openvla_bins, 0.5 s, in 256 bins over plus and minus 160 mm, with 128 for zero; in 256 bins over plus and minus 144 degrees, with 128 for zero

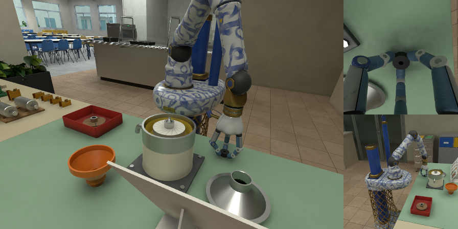R 189 133 644, -4 91 41, 99 -3 16, 26, tips 0 -20 146, 18 10 146, -18 10 146. Base. Camera 400, 4 -91 -42

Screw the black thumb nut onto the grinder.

128 114 122 128 126 127 19 128 130 127 127 127 127 130 127 127 128 128 128
